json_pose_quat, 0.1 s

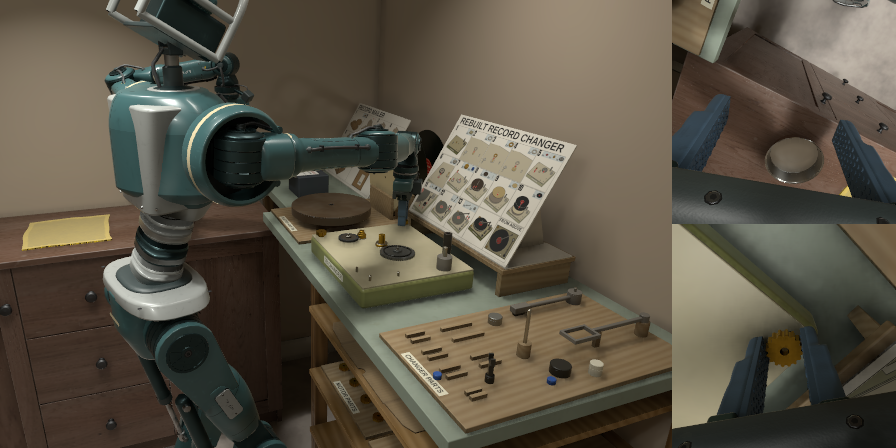R 609 -73 73, 1 0 -100, 78 62 1, 26. L 309 330 252, 0 0 -100, -100 1 0, 80. Base. Camera -397 -1093 583, 57 75 -35, 80 -60 1
{"right": {"position": [0.609, -0.073, 0.073], "rotation": [0.002, 0.434, 0.901, 0.003], "gripper": 0.026}, "left": {"position": [0.309, 0.330, 0.252], "rotation": [0.001, -0.705, 0.709, 0.000], "gripper": 0.080}, "base": [0.000, 0.000, 0.000]}

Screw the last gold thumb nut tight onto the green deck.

{"right": {"position": [0.608, -0.074, 0.073], "rotation": [0.002, 0.626, 0.780, 0.002], "gripper": 0.021}, "left": {"position": [0.308, 0.330, 0.252]}}
